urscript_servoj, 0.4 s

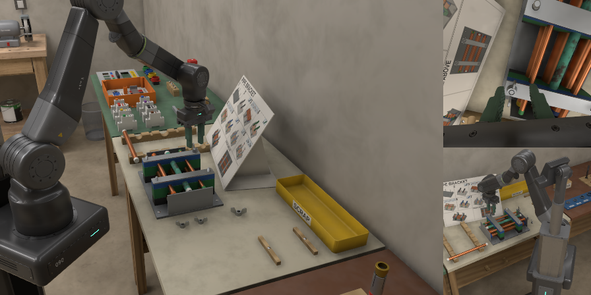R joints -74 39 85 0 56 97, 264 465 134, 0 -1 -100, -39 -92 0, 36. Torso joints 517. Base. Camera 851 -603 724, -37 81 -45, 91 42 2
servoj([-1.2869, 0.6833, 1.4847, -0.0059, 0.9757, 1.6956])
rq_move(171)
set_torso([0.517])
set_base([0.000, 0.000, 0.0000])

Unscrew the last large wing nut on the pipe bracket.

servoj([-1.3098, 0.7410, 1.4733, 0.0003, 0.9236, 1.7213])
set_base([0.000, 0.000, -0.0001])
